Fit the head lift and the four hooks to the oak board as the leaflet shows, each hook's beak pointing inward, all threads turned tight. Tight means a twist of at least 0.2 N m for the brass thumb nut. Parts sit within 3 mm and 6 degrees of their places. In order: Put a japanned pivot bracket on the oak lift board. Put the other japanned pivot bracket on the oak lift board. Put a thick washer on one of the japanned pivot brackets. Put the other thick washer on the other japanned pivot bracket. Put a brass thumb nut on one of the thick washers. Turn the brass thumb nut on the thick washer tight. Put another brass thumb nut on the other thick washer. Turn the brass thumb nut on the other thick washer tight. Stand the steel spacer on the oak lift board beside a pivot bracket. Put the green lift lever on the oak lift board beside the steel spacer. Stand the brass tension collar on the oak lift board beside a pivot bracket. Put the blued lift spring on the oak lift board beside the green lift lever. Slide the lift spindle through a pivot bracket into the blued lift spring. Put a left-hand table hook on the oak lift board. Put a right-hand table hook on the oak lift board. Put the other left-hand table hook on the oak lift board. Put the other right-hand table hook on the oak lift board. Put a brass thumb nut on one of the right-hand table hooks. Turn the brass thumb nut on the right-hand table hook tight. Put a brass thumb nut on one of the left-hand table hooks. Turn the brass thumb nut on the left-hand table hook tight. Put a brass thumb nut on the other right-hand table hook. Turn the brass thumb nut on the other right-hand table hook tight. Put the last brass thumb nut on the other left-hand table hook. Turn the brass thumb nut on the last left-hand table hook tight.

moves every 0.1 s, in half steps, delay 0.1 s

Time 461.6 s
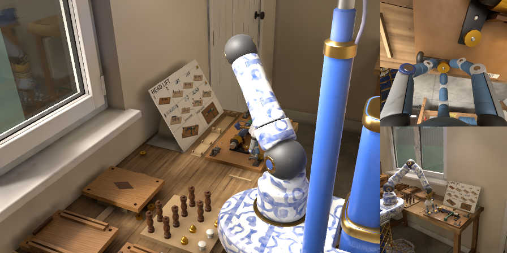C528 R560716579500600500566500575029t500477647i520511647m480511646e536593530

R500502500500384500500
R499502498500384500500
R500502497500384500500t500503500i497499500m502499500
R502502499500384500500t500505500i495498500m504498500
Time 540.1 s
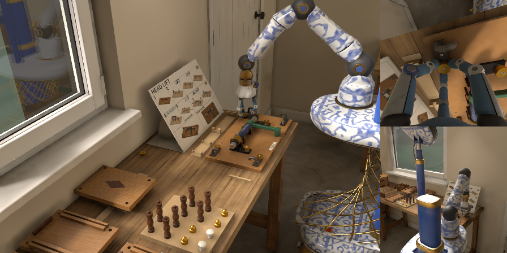C528 R557717672500600499527500404023t500481647i517510647m483510647e614595667

R499498498500616500500t500510495i484492492m513492493e489498457
R500498500500618500500t500510495i485494492
R499498498500618500500
R498498501498616501500
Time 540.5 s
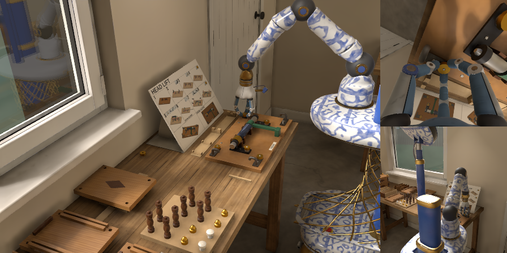C528 R558717672500600500444500417019t500483646i517507646m485509646e612595659

R498498501498616501500i485496493
R497498500499616498500
R497498500499616498500t500507497i488497495m509494495e489508457
R500498500500618500500t500503499i496499499m503498499
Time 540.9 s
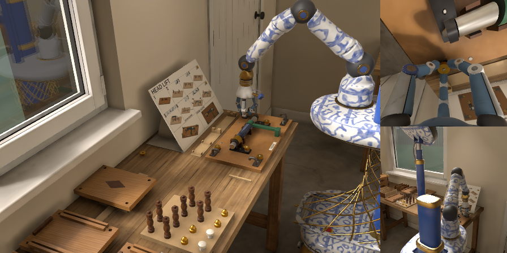C528 R558717672500600500400500491019t500483646i516507646m485509646e610595651

R500498500500610500500t500500499i501500500m500501500
R500498500500566500500t500499500i501501500m499501500
R500498500500522500500t500498500i501501500m499501500
Ri501502500m499501500
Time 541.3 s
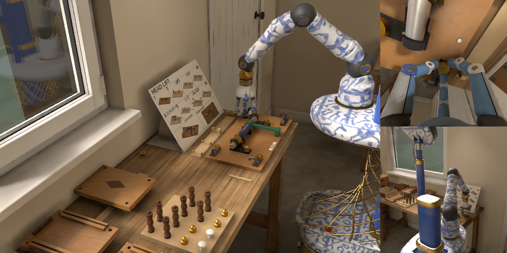C528 R558717672500600500420500560023t500481646i518507646m483510646e608597644

hold
R500500500500490500500
R501498502500450500500t500499500m499500500
R500494503501406502500t500498500i501502500m498500500
